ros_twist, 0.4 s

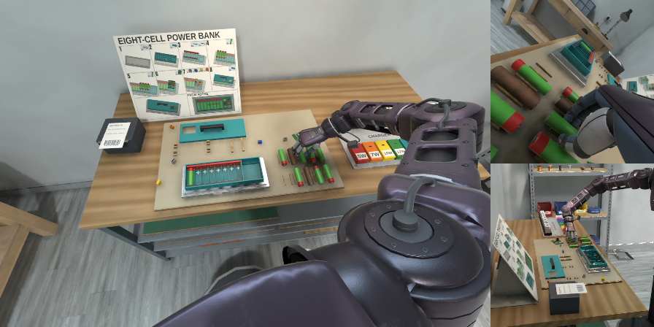R 395 -407 27, 5 12 -99, 34 93 13, 13, tips 13 27 104, 19 53 105, 5 53 105, -8 34 51, -17 33 47. Base. Camera 112 -36 613, 49 -25 -84, -46 -89 0

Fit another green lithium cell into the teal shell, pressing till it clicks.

twist: {linear: {x: 0.004, y: 0.018, z: 0.086}, angular: {x: 0.00, y: 0.00, z: 0.00}}
gripper: {position: 0.000}
thumb: {thumb_x: 0.000, thumb_y: 0.000, thumb_z: 0.000}
index: {index_x: 0.000, index_y: 0.000, index_z: 0.000}
middle: {middle_x: 0.000, middle_y: 0.000, middle_z: 0.000}
ring: {ring_x: 0.000, ring_y: 0.000, ring_z: -0.003}
little: {little_x: -0.002, little_y: 0.000, little_z: -0.004}
cmd_vel: {linear: {x: 0.000, y: 0.000}, angular: {z: 0.000}}
